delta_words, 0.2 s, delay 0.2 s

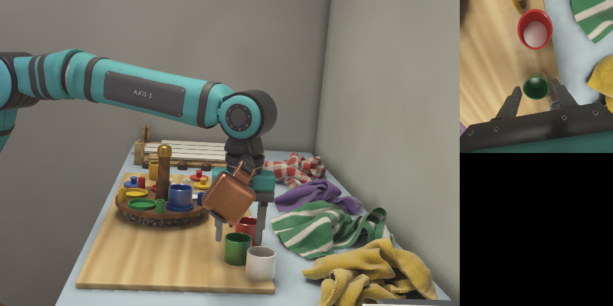R 41 365 948, 0 100 0, 100 0 0, 61. Camera 428, 1 22 98, 100 -7 0

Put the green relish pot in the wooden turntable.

R down 9
